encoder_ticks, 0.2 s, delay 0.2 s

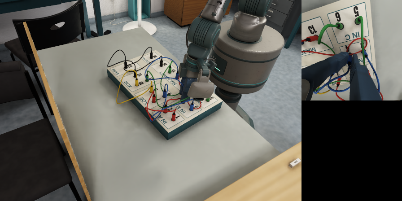R joints -33 35 102 -5 38 53, 522 302 837, 11 1 -99, 28 96 4, 10. Torso joints 95. Base. Camera 869 813 1402, -28 -66 -70, -93 36 3
1674,2447,3203,1994,2480,2649,10,95,0,0,2048

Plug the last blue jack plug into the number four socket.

1674,2459,3207,1993,2464,2651,0,94,0,0,2048
